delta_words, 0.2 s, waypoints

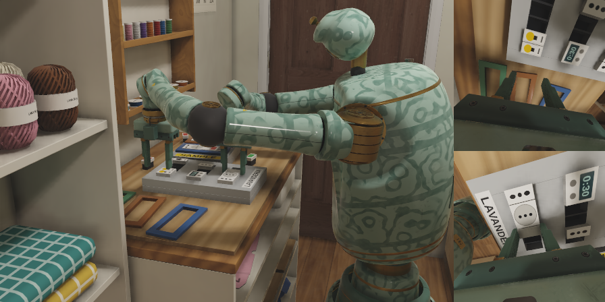R 18 465 1261, 0 100 0, -95 0 31, 43. L -187 425 1201, 0 100 0, 95 0 -30, 53. Base. Camera 532, 0 31 95, 100 0 0

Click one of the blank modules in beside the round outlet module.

R left 1 down 14 tipaway 0 close 10 L left 1 down 1 away 1 tipaway 0 B500500500
